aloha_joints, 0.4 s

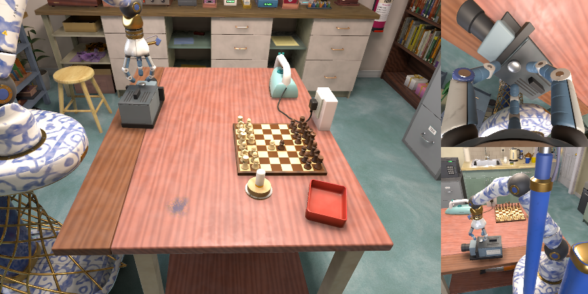R joints -62 28 -12 98 7 55 125, 342 379 148, -1 0 -100, 21 -98 0, 50, tips 0 -35 147, 28 16 147, -28 16 147. Torso joints 497. Base. Camera 647 -691 637, 0 79 -61, 100 1 2
[-1.090, 0.491, -0.213, 1.708, 0.130, 0.961, 2.181, 0.35, 0.000, -0.035, 0.147, 0.028, 0.016, 0.147, -0.028, 0.016, 0.147, 0.497, 0.000, 0.000, 0.000]

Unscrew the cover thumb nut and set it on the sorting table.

[-1.094, 0.495, -0.219, 1.707, 0.139, 0.956, 2.215, 0.20, 0.000, -0.021, 0.144, 0.013, 0.007, 0.142, -0.013, 0.007, 0.142, 0.497, 0.000, 0.000, 0.000]
